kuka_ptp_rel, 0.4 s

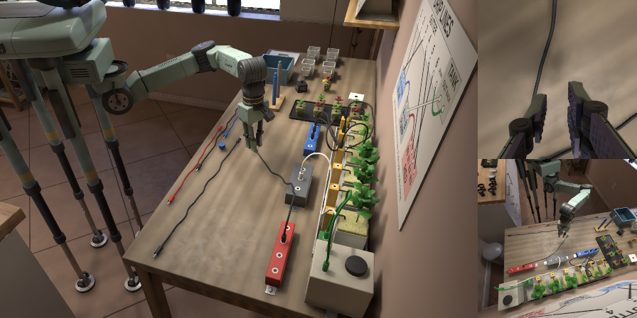R joints -23 103 77 92 77 98 -16, 710 -235 84, 5 -6 -100, -83 -56 -1, 21. Torso joints 585. Base. Camera 610 -1104 724, 4 78 -63, 100 -6 -1

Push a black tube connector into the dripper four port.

PTP_REL {A1 -4.13, A2 0.34, A3 4.77, A4 0.83, A5 -0.99, A6 -0.84, A7 17.57}
SET_torso({t1 1.0})
